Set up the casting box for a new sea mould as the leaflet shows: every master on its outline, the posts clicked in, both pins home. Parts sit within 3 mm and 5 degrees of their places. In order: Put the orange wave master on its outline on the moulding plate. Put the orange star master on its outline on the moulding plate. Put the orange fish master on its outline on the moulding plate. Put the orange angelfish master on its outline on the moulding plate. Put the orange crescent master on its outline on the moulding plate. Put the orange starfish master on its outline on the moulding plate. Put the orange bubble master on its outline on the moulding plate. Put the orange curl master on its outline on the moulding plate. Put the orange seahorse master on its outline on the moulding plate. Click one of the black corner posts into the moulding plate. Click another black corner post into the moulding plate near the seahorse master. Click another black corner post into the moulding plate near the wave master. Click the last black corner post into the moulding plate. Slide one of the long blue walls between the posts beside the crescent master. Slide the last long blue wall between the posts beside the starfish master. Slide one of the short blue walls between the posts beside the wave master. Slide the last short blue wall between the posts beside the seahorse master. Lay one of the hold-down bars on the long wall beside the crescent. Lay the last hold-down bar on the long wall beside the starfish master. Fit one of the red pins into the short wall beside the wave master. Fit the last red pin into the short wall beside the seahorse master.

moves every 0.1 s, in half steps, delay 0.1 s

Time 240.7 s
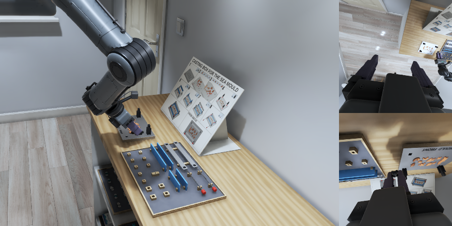C526 R480652516548580535440501580016e482554429 L449530645500600500540500408094e375457644

R478504504478434522500
R478506502472432521500
R480506498468432517500
R482504498467432513500
R484504498467432507500e540478578
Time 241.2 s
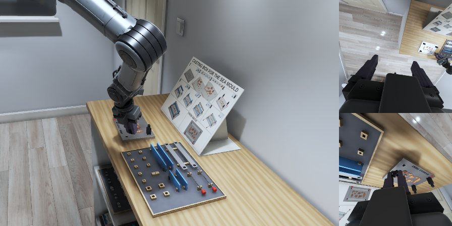C526 R474653517510594532404501528016e490544435 L449530645500600500540500408094e375457644

R488502497466432503500e537482593
R490502497466432499500e530486600
R490502497465432493500
R492502499467432489500
R494500499469432487500
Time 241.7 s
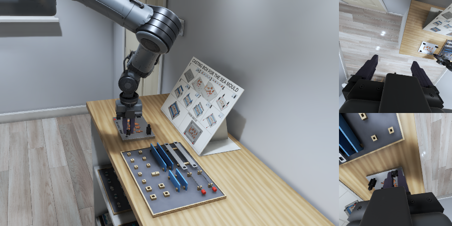C526 R471653516499600504407501464016e497540461 L449530645500600500540500408094e375456644

R496500498472432483500
R498500502476434478500
R498498504477432474500
R501496506481432472500
R499498508485434471500
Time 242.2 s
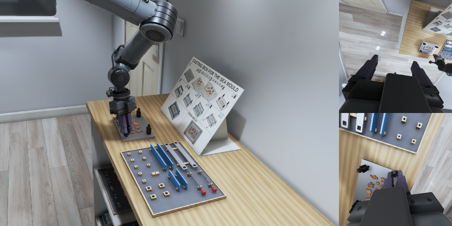C526 R470653516524596487448501414016e494540486 L449530645500600500540500408094e375456644

R499498510489434469500
R497496512493432469500
R497496514497434468500
R497496514501440470500e474528523
R495498513504450476500e487536487
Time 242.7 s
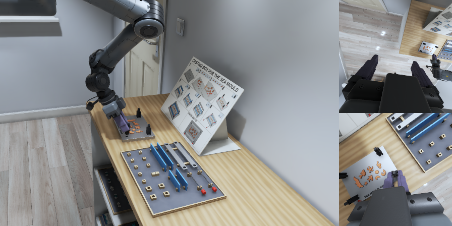C526 R469652520554584506510500401016e485545501 L449530645500600500540500408094e375456644

R497500506504464483500e496526478
R498502504503478490500e500514484
R498504504502490496500e501508488
R498506502
R500506500e503502492
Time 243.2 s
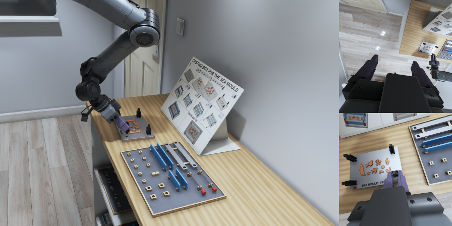C526 R469653521560577522534500406016e485549497 L449530645500600500540500408094e375457644

R500506500e505502487
R500506498e503502490
R500504500e501502494
R500502500500498500500e502500496
R500502500
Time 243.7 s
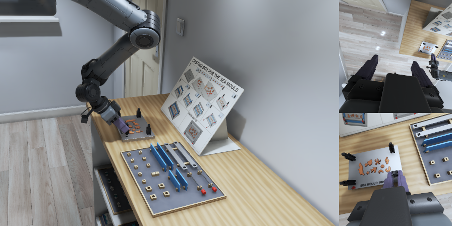C526 R469654521560577522534500406016e485550495 L449530645500600500540500408094e375457644

hold
hold
hold
R500502500500502500500
R498506500
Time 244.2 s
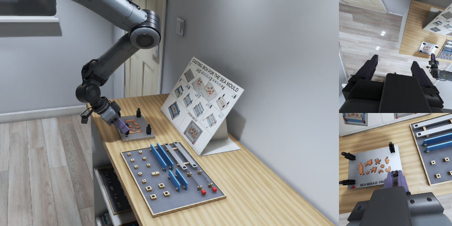C526 R469655521560577522534500406016e485550495 L449530645500600500540500408094e375457644

R498508500
R498508500
R500508500
R500508500
hold
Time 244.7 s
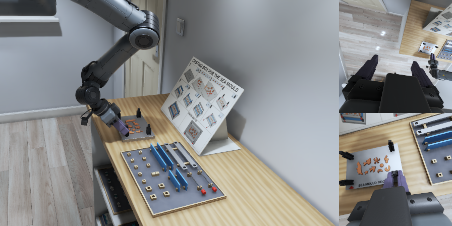C526 R468657521560577522534500406016e484550496 L449530645500600500540500408094e375457644

hold
hold
R500504500
R500510500
R502512502
R502514502e500502498
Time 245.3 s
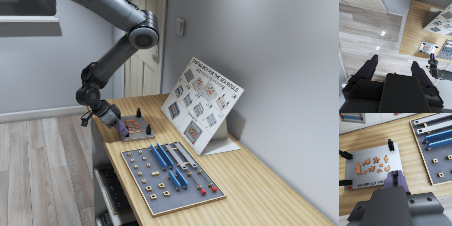C526 R468658521561576522534500406016e483550497 L449530645500600500540500408094e375456644

R504518502e501504492
R504522502e500502496
R504522502
hold
hold
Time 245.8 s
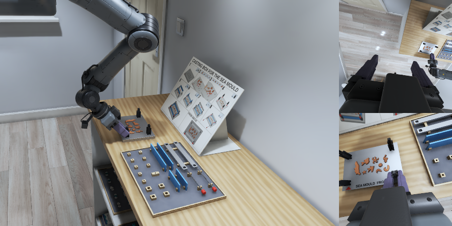C526 R469659521562575523534500406016e484552494 L449531645500600500540500408094e375457644

R502510502
R500502502
R498496502
R498492502
R498490502
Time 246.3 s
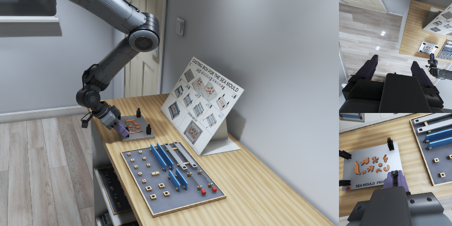C526 R468659521560577521533500406016e485551493 L449530645500600500540500408094e375457644

hold
R500496500
hold
R500498500502500498510
R500500500
R500504500
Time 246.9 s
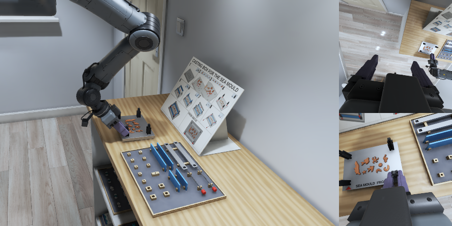C526 R468658521560577521534499406016e485552493 L449530645500600500540500408094e375456644

hold
hold
hold
hold
hold
R498492498
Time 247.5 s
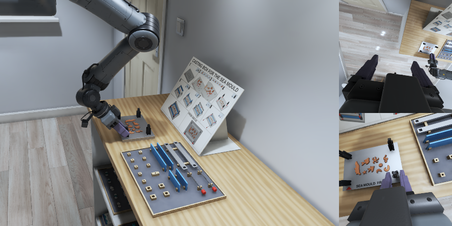C526 R469659521561576522534500406026e484552494 L449530645500600500540500408094e375457644

R498480498
R500466500
R502456500
R500456498500502502500e507518431
R503460494498506504500e501530405
